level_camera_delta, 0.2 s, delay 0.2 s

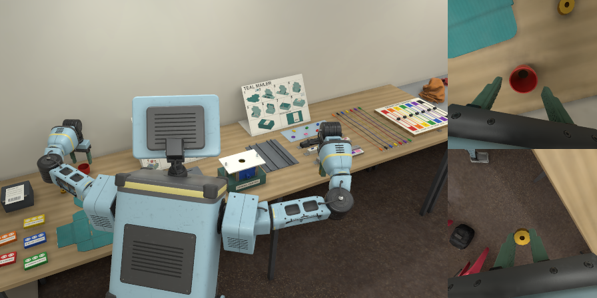R 410 988 1207, 0 100 0, 0 0 100, 25. L -738 1122 1472, -1 100 -2, -99 0 10, 72. Base. Camera 2002, -1 58 81, 100 1 0

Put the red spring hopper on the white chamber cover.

R500499500500500500489 L500509500500500500500
